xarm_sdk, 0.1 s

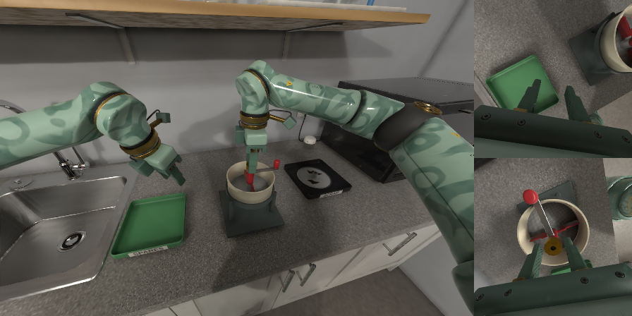R 491 -152 201, 0 0 -100, -98 18 0, 39. L 500 64 191, 23 -21 -95, -67 -74 0, 43. Base. Head -15 35. Camera 152 -22 479, 79 -20 -58, -25 -97 0
right.set_servo_cartesian([491.4, -152.1, 201.0, -179.9, 0.3, -100.4])
right.set_gripper_position(301)
left.set_servo_cartesian([500.2, 64.3, 190.6, 179.9, -18.3, -42.2])
left.set_gripper_position(334)
base.move(0.0, 0.0, 0.0)
head.move(-14.6, 35.4)

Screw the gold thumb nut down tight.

right.set_servo_cartesian([491.0, -152.5, 200.4, -180.0, 0.3, -72.3])
base.move(0.0, 0.1, 0.0)
